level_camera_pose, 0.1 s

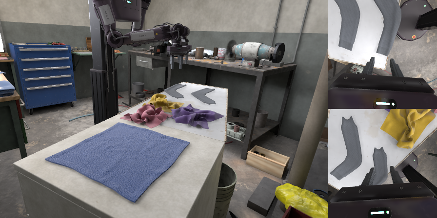R 83 176 1235, 1 100 -1, -94 1 -35, 44. L 144 176 1515, 1 100 -1, -93 1 37, 44. Base. Camera 1160, 1 34 94, 100 -4 0
R521544559501600499406501465044 L536544629501600499407501537044 B500500500

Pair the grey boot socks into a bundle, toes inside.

R521545561500600500405500468044 L535545629500600500410500543044
